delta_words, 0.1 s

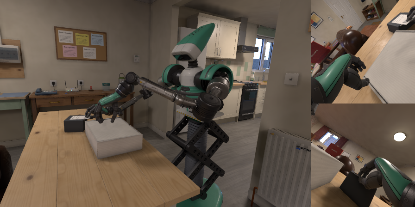R -421 326 1060, -61 47 -64, -32 -88 -34, 0, tips 15 41 123, 24 54 126, 6 54 124, -10 42 56, -22 42 51. L -213 240 747, -6 100 0, 99 6 11, 31, tips 15 -24 125, 21 -70 125, 4 -70 126, -13 -70 122, -28 -73 109. Base. Camera 1205, 1 21 98, 100 -3 0

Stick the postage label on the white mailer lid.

R up 1 tipaway 0t501510496i498491496m499495497r500500500l501499501 L right 0 close 1t500500500i500500500m500500500r500500500l500500500 B500500500
